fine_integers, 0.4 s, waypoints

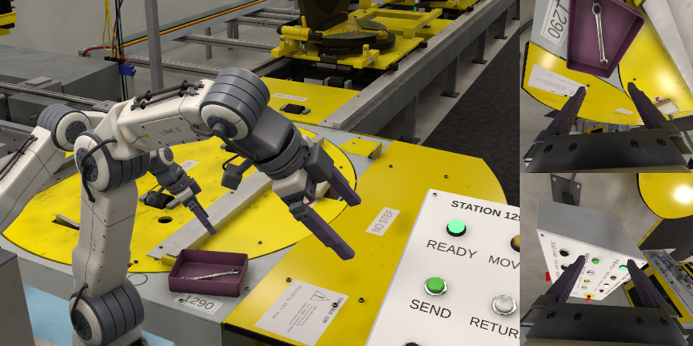R 321 -614 611, 47 -42 -77, 88 26 39, 80. L 863 -7 178, 36 -34 -87, 68 73 -1, 80. Camera -378 -872 1032, 79 44 -42, 49 -87 -1
32060,-61406,61064,15846,18777,-310,8000,86304,-677,17834,9711,24627,-2660,8000

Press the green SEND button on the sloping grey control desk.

done
